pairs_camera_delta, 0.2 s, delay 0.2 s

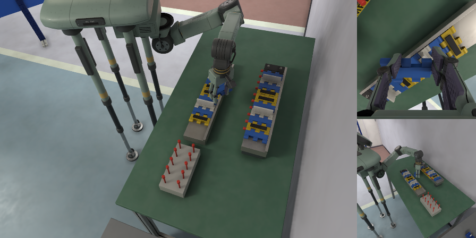R 175 -104 1147, 9 57 82, -87 44 -21, 53. Base. Camera 1035, -9 -58 -81

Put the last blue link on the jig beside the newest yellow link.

position x=-85 y=+88 z=-5 rotation rx=+2.8 ry=+19.4 rz=+27.8 grip=-9 | base forward=+0 left=+0 turn_left=+0.0
